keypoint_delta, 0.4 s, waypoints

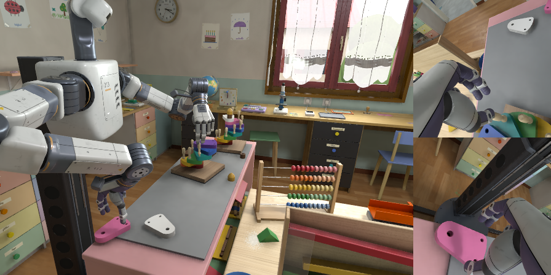R -268 459 642, 0 100 1, -82 0 57, 67, tips 15 6 124, 24 88 126, 7 88 126, -10 40 66, -21 39 59. L -25 330 960, 0 100 0, -21 0 98, 21, tips 15 -29 125, 24 -65 125, 6 -65 125, -10 -41 66, -22 -39 60. Base. Camera 1322, 0 32 95, 100 -1 0

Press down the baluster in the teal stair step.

R496509493501500499500500498t500500500i500501500m500501500r500500500l499501500 L501499500499501505500501496t500500500i500500500m500500500r500500500l500500499 B500500500
